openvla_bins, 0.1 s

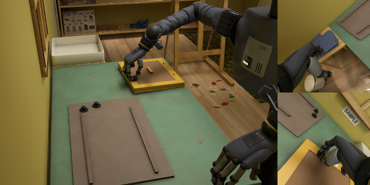R -23 -74 1457, 0 87 49, -93 17 -31, 9, tips 14 34 123, 24 58 125, 7 60 125, -10 43 56, -22 42 51. L 221 194 713, -1 87 48, 98 -9 17, 72, tips 15 -3 125, 21 -90 125, 4 -91 125, -12 -91 122, -28 -93 108. Camera 688, 0 -88 -48

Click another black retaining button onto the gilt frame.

128 128 128 128 128 128 0 128 128 128 128 128 128 128 128 128 128 128 128 128 128 128 128 128 128 128 128 128 192 128 128 128 128 128 128 128 128 128 128 128 128 128 128 128
